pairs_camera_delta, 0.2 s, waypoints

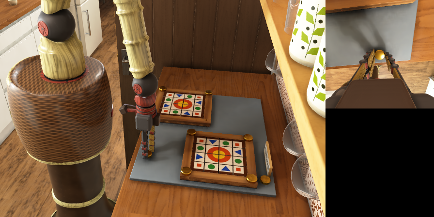R -58 152 1214, -1 83 55, -21 54 -81, 34. Base. Camera 843, 0 -83 -55

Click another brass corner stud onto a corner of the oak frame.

position x=+0 y=-24 z=-4 grip=-10 | base forward=+0 left=+0 turn_left=+0.0
